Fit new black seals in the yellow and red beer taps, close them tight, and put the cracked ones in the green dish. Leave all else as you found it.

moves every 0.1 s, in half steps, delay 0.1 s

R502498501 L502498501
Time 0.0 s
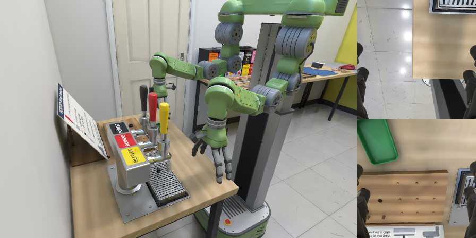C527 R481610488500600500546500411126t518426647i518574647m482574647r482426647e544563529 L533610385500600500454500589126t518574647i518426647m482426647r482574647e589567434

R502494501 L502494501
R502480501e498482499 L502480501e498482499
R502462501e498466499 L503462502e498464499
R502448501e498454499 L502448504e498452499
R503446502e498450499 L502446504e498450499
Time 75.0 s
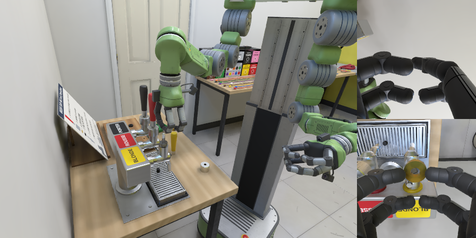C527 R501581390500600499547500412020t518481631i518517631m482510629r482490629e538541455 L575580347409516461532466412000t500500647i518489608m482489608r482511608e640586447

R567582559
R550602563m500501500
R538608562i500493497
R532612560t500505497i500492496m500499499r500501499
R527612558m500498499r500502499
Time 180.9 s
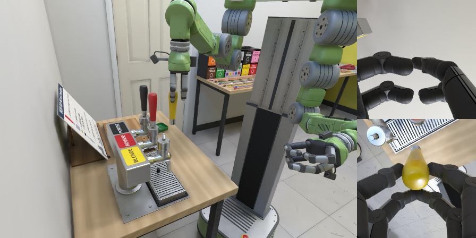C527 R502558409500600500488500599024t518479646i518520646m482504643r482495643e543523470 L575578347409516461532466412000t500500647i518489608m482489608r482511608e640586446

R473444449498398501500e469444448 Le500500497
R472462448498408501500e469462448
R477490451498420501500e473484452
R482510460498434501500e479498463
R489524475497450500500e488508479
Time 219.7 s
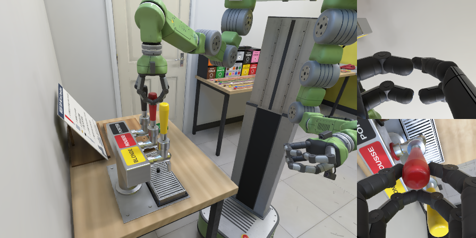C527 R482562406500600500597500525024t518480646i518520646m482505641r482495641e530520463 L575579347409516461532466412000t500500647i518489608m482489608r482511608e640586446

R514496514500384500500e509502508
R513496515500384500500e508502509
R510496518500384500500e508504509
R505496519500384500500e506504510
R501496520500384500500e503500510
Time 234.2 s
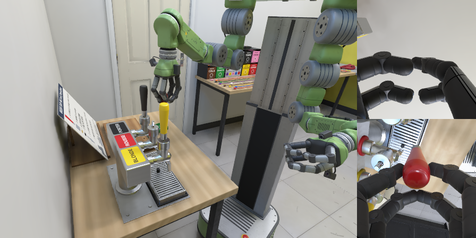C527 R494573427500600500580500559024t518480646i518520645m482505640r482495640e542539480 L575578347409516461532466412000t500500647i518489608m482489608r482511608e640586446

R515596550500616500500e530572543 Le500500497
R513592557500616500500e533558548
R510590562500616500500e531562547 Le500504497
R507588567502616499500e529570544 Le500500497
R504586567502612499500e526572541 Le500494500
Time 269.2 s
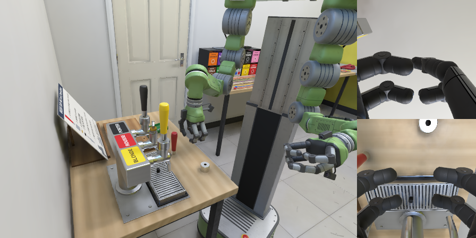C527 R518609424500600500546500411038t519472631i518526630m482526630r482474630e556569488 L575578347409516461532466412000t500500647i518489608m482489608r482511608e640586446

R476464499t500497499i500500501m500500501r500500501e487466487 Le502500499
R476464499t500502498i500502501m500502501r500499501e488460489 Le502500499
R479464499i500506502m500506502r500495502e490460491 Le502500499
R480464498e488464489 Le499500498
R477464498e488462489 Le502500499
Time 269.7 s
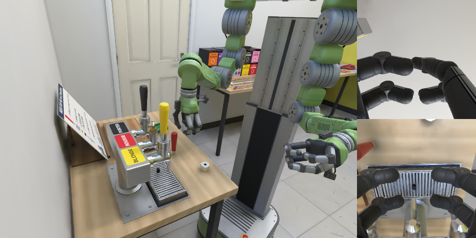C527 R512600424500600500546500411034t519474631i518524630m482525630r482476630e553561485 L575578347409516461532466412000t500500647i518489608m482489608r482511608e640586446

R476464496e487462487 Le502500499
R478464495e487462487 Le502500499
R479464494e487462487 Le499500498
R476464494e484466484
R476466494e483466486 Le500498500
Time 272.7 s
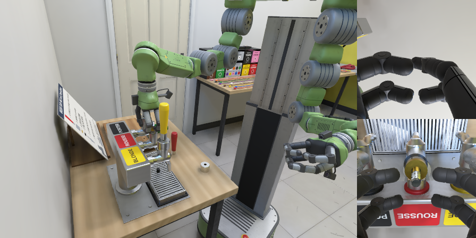C527 R477592408500600500546500411035t519475631i518525630m482526630r482475630e529541465 L575578347409516461532466412000t500500647i518489608m482489608r482511608e640586446

hold
hold
hold
Rt500507500i500495500m500495500r500505500
Ri500489500m500489500r500510500
Rr500507500
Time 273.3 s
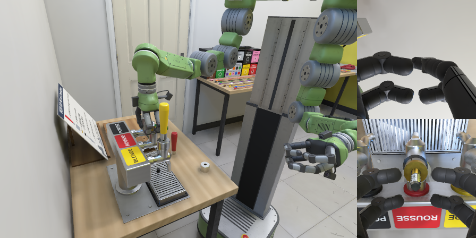C527 R477592408500600500546500411029t519478631i518523630m482523630r482477630e529542465 L575578347409516461532466412000t500500647i518489608m482489608r482511608e640585446

Ri500495500m500495500r500505500
Rt500498500i500499500m500500499r500501500
Rt500500498i500496497m500498498r500503498
Rt500501498i500495497m500497498r500504498
Rt500504499i500494498m500495499r500505499
Rt500504499r500504499
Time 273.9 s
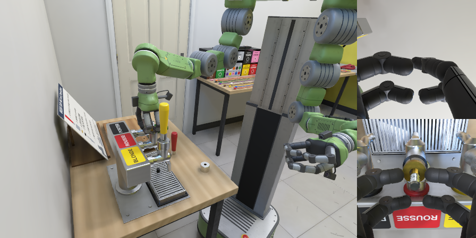C527 R477592408500600500546500411021t519480630i518517630m482513628r482487629e529541465 L575578347409516461532466412000t500500647i518489608m482489608r482511608e640585446

Rm500497500
Rt500504499i500494498
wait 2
R500492503
R500484503
R501472502
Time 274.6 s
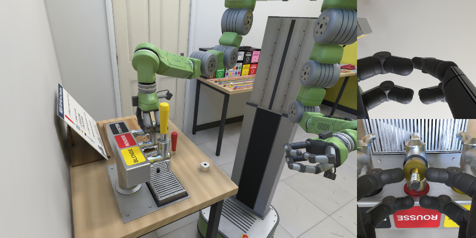C527 R477592408500600500546500411021t519480631i518517631m482511628r482489628e529541465 L575578347409516461532466412000t500500647i518489608m482489608r482511608e640586446

R503466503t500507497i500490496m500497499r500504499
R503462503
R501462504m500496499r500504499
R501466502
R500472503m500499500r500500501
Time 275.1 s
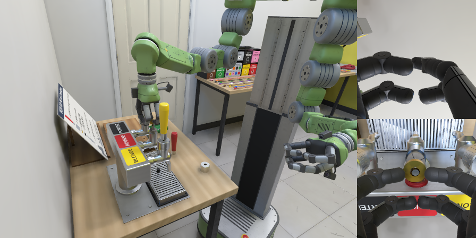C527 R477583408500600500546500411020t519480631i518517631m482508628r482493627e528536464 L575578347409516461532466412000t500500647i518489608m482489608r482511608e640585446

R501482502t500505498i500492497m500501501r500498501
Rt500504498i500493497m500503501r500497501
Ri500494497m500503501r500497501
Rt500503498i500495498m500503501r500497501
R505498506m500503501r500498501
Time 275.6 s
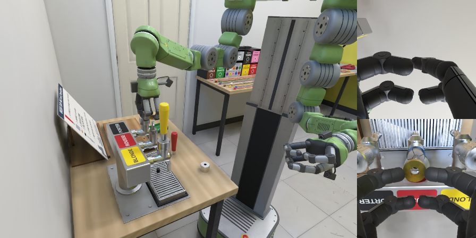C527 R477580408500600500546500411020t519480631i518517631m482509629r482490628e528535464 L575578347409516461532466412000t500500647i518489608m482489608r482511608e640586446

R522498513t500503499i500496498r500498501
R543498524t500504498i500494497m500500501r500500501
R569508533t500505497i500492496m500497499r500502499
R589522541t500506497i500491496m500496498r500504498
R593552540e564550548
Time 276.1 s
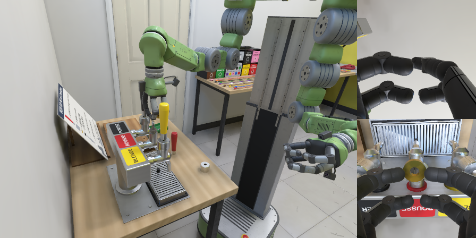C527 R487582413500600499546500411020t519480631i518517632m482510629r482490629e538541472 L575579347409516461532466412000t500500647i518489608m482489608r482511608e640586446

R587578529i500492496m500499499r500501499e562556547
R575600518t500505498m500501501r500499501e550566539 Le500504497
R565608509t500504498i500493497
R555614504i500494497m500502501r500498501
R551618502m500502501r500498501
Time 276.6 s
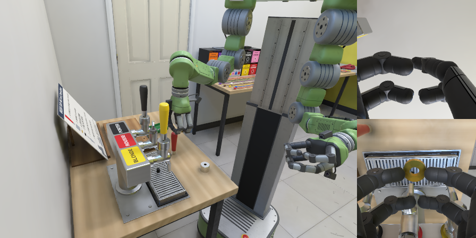C527 R506601418500600500546500411020t519480632i518517632m482509629r482491629e549554480 L575578347409516461532466412000t500500647i518489608m482489608r482511608e640586446

R548616499t499503499i500495498m500502501r500498501
R549612496m500502501r500498501
R540604495
R527594495
R513580497
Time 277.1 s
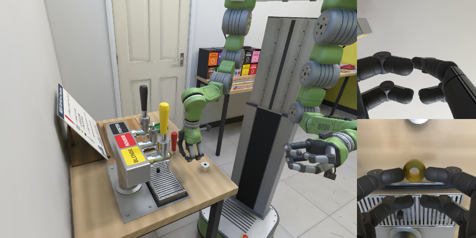C527 R518631417500600501546500411020t518480632i518516632m482511630r482488630e555568484 L575578347409516461532466412000t500500647i518489608m482489608r482511608e640586446

R506568501t501504498m500499500r500501500
R501550502i500494497m500499499r500501499
R500536503
R498524501
R500516503m500499500r500501500
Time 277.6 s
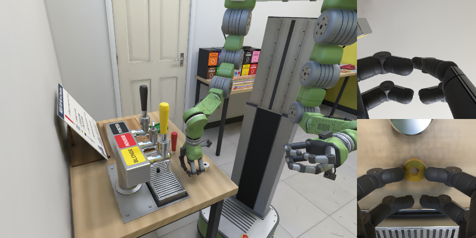C527 R520647416500600500546500411020t519480632i518516632m482511629r482489629e556572484 L575579347409516461532466412000t500500647i518489608m482489608r482511608e640586446

R501510502t499505497i500493496m500498499r500502499
R500512503
Rr500501500
Ri500493497m500500501
Rm500501501r500499501
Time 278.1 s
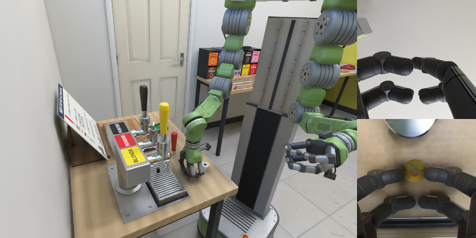C527 R520651416500600500546500411020t518480632i518517631m482509628r482491628e555573483 L575578347409516461532466412000t500500647i518489608m482489608r482511608e640586446

Rt501504498i500494497
Rt500503499i500495498
R501498502t500501500i500498500
Rt500499500i500501500
Rt500498500i500502500m500501500r500499500
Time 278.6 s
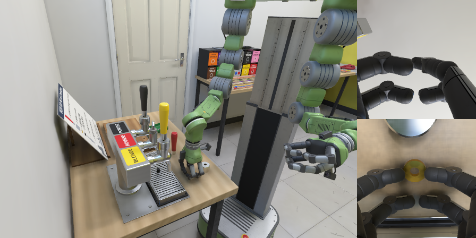C527 R520651416500600500546500411020t518480632i518517632m482510629r482490629e555573483 L575578347409516461532466412000t500500647i518489608m482489608r482511608e640586446

Rt500497500i500503500m500502500r500498500
Rt500495499i500506499m500511500r500489500
Rt500494499i500507499m500514501r500486501
Rt500498499
hold
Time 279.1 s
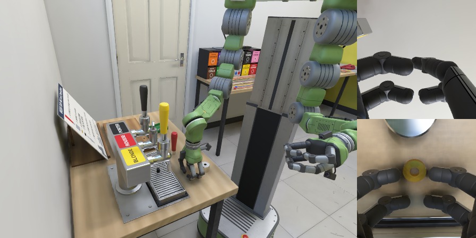C527 R520651416500600500546500411031t518475631i518522631m482518629r482481629e555573483 L575578347409516461532466412000t500500647i518489608m482489608r482511608e640586446

hold
hold
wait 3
R501496502 L498498504
R501486502 L486498517
R500474503 L470498533
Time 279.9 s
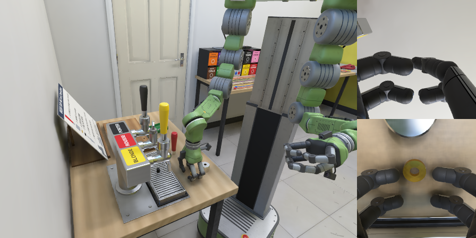C527 R520650416500600500546500411034t518475631i518525631m482524630r482476630e556573483 L575578347409516461532466412000t500500647i518489608m482489608r482511608e640586447

R500458503 L448498554
R500446503 L433498566
R497432503e500478500 L425498573e518494524
R491424505 L425498573e539490525
R476408509 L425498573
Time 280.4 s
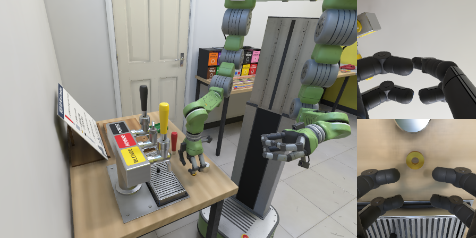C527 R519637417500600499546499411034t518475631i518525631m482524630r482475630e556569485 L559578361409517461531466411000t500500647i518489608m482489608r482511608e647585456

R462396511 L425500573
R452390514 L425500570
R448386515 L425498570
R451382513 L424498571
R457380507 L425498573
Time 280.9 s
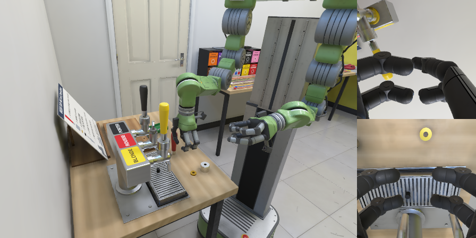C527 R510613419500600499546499411034t518475631i518525631m482524630r482475630e552561483 L542579377409517461532466412000t500500647i518489608m482489608r482511608e654583453

R456382500 L425498573
R451386491 L430496569
R434402477 L442496556
R417424463 L461498540
R409452456 L481500521
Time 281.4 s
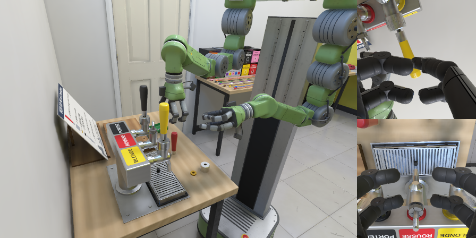C527 R494582417500600500546499411034t518475631i518525631m482524630r482475630e539540472 L522578396409516461532465412000t500500647i518489608m482489608r482511608e650585443

R414476457 L494500508
R438506469 L501500502
R462528482
R485534494
R499528498
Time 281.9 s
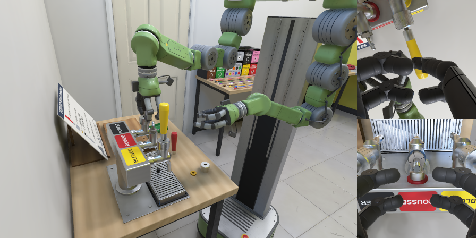C527 R478581409501600501546500411034t518475631i518525631m482524630r482475630e528535464 L520578397409517461532465412000t500500647i518489608m482489608r482511608e650585443

R504516502
hold
hold
hold
R501500502
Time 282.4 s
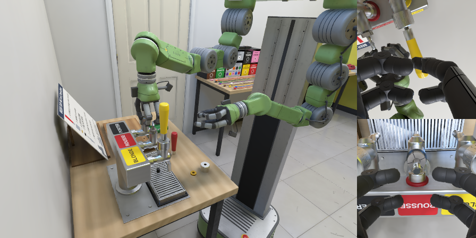C527 R477584408500600500546500411034t518475631i518525631m482524630r482475630e528538464 L521578397409516461532465412000t500500647i518489608m482489608r482511608e650585443

R501506502500502500500 L492498506
R503516503500508500500 L474500516
R501524504500512500500 L449500529
R500530503500514500500 L427502540
R498530504500514500500 L412502547
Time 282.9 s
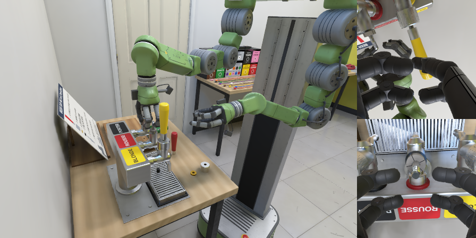C527 R477588408500600500542500409034t518475631i518525631m482524630r482475630e528540464 L515579400409516461532465412000t500500647i518489608m482489608r482511608e645586441

R500528503498514501500 L408504548
R501526504498512501500 L414502543
R504520505500510500500 L423502536
R504512505500506500500 L437500524
L448500509
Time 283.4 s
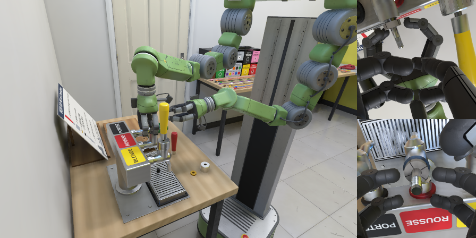C527 R477595409500600500532500405034t518475631i518525631m482524630r482475630e529545465 L492580410409516461532465412000t500500647i518489608m482489608r482511608e625585439

L462502501
L473506496
L485508497
R503498500 L493510498
L500512500
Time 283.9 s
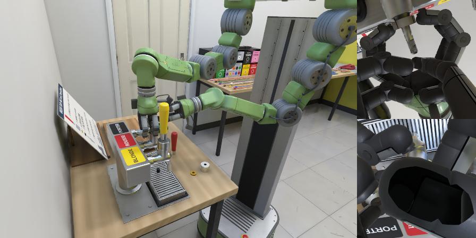C527 R477596409500600500531500405034t518475631i518525631m482524630r482475630e529545465 L482581411409516461532465412000t500500647i518489608m482489608r482511608e616583439

L503514500
L503512500
L503512500
L504512499t501499499
hold
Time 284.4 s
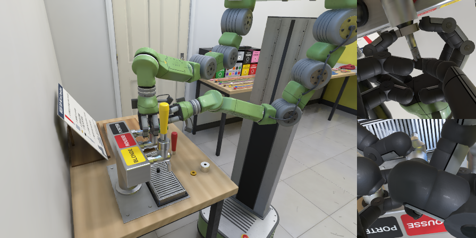C527 R477596409500600500531500405034t518475631i518525631m482524630r482475630e529545465 L482583411409516461532466412000t499501648i518489608m482489608r482511608e615582439

Lt502497499
hold
Lt502496499
hold
Lt502495498
R503498497
hold
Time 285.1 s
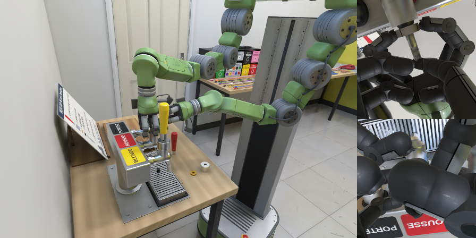C527 R477596409500600500531500405034t518475631i518525631m482524630r482475630e529545465 L482583411409515461532466412000t500501647i518489608m482489608r482511608e615583439

R502498499
Lt502495499
hold
Rt500504500i500497500m500498501r500502501
Rt500506500i500495500m500496501r500504501
Ri500495500m500495500r500505500 Lt503495499
Rt500503500i500495500m500495500r500505500
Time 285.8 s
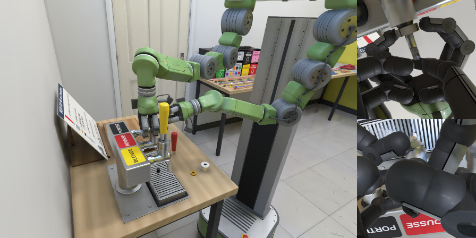C527 R477596409500600500531500405029t518478631i518523631m482523631r482477631e529545465 L482583411409515461532466412000t499500647i518489608m482489608r482511608e615583439

Rt500497500i500495500m500495500r500505500
Ri500499500m500495500r500505500
Ri500500499m500495500r500505500
Rm500495500r500505500
Rm500495500r500505500
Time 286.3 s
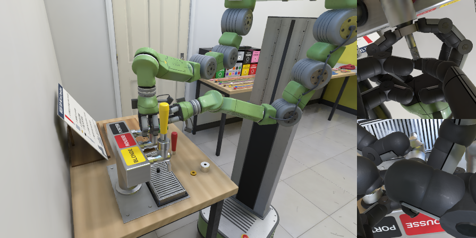C527 R477596409500600500531500405027t518477631i518520631m482515631r482485631e529545465 L482583411409515461532466412000t499500647i518489608m482489608r482511608e615583439

Rm500495500r500505500 Lt504495499
Rm500495500r500505500
Rm500495500r500505500
Rm500495500r500505500
Rt500506498i500495498m500496497r500504497
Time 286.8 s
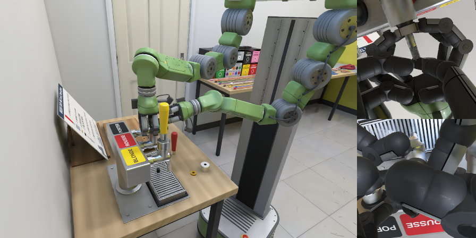C527 R477596409500600500531500405027t518477631i518520631m482508631r482492631e529545465 L482583411409515461532466412000t500500647i518489608m482489608r482511608e615583439

Rt500513495i500486493m500488491r500512491
Rt500517492i500478487m500481485r500519485
Rt500516492i500477486m500480485r500520485 Lt504496498
R502494499t500517491i500476485m500478484r500522484
R502490499i500476486
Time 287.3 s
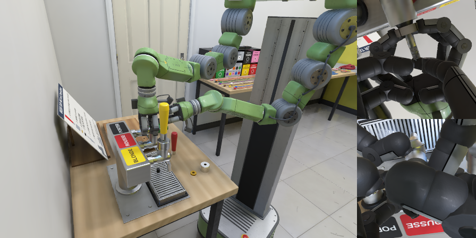C527 R477596409500600500531500405020t518482630i518518630m482506629r482494629e529545465 L482583411409515461532466412000t500500647i518489608m482489608r482511608e615583439

R502486499t501516491
R502482499i500475485 Lt503494499
R503478500
R503478500
R503474500
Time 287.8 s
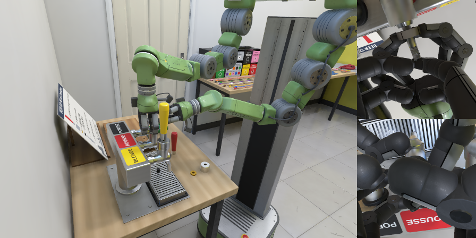C527 R477594409500600500531500405020t519482631i518518631m482506630r482494630e529544465 L481583411409515461532466412000t500500646i518489608m482489608r482511608e615583439

R503474500t499517488e495482494
R502474499e495482494
R502480499e495486494
Re495490494 Lt504496500
hold
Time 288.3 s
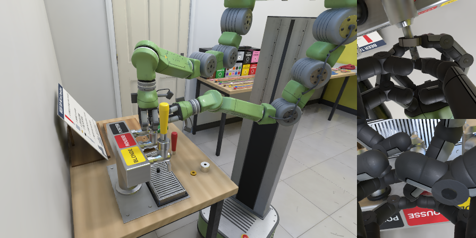C527 R477590409500600500531500405018t518482632i518516632m482506630r482494630e529542465 L481582411409515461532466412000t500499646i518489608m482489608r482511608e615582439

Lt504496500
Lt504496499
L507512499
L507502499
L507492499
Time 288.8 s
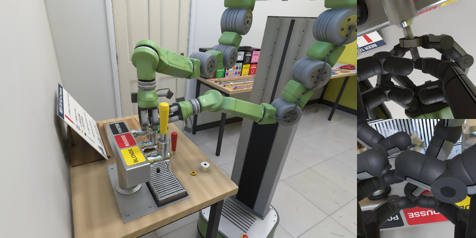C527 R477590409500600500531500405018t518482632i518517632m482506630r482494630e529542465 L481582411409515461532466412000t500500647i518489608m482489608r482511608e615582439

L514488501
L521492503t502497499
L532498504
L541506502t501499500
L538516499t500502501
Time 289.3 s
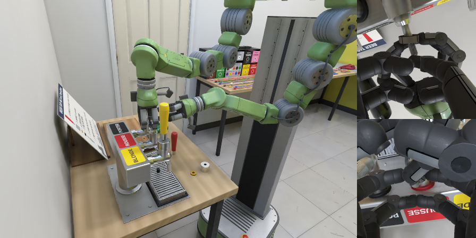C527 R476589409500600500531500405019t518482632i518517632m482506630r482494630e528542465 L486581412409517461531465412000t503496646i518489608m482489608r482511608e618583439

L531528497t497503501
L517536496
L507538496
L495528497t499501500
L488518495
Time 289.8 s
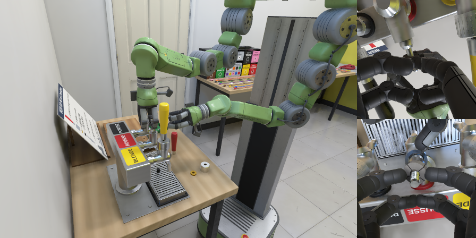C527 R476588409500600500531500405018t517482632i518516631m482506630r482494630e528541464 L490589411409516461531465412000t501499647i518489608m482489608r482511608e624584439

L482510494
L481506495
Ri499477484 L482500497
L486500499
L493506501
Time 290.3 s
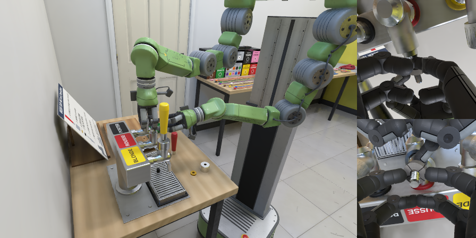C527 R476588409500600500531500405018t517482632i518516631m482506630r482494630e528541464 L485591410409516461532465412000t500501647i518489608m482489608r482511608e619583439

Ri499478485 L497514500
L497524500
L497534500t501498499
L499532498t501497499
L497524497t502496499
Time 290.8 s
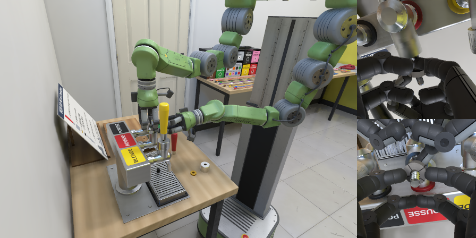C527 R477590409500600500531500405019t517482632i518517632m482506630r482494630e528542464 L485593411409515461532466412000t499503648i518489608m482489608r482511608e619583439

Ri499477483 Lt502495499
Lt502494498
hold
R502484499 Lt502493498
R502480499i499477483
R502474499 Lt502492498
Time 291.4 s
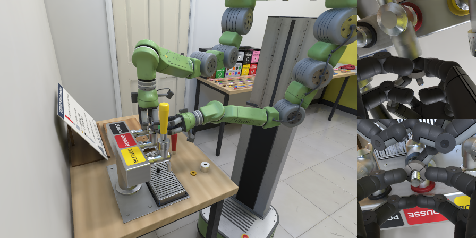C527 R477590409499600500531500405019t517482632i518517633m482506630r482494630e528542465 L485593410409515461532466412000t499502647i518489608m482489608r482511608e619583439

R502472499t501517488i500476482
R502472499
R502470499 Lt503492498
R503470497
R502470499
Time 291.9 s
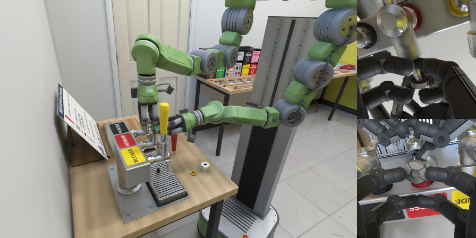C527 R477585409499600500531500405018t519482633i518516632m482506630r482494630e528540464 L485594410409515461532466412000t499502647i518489608m482489608r482511608e619583439

R501478502t500518486i500480487 Lt503491497
R500488503t500519485i500484493
R497488503t499520484i500487497 Lt504491497
R497488503
hold
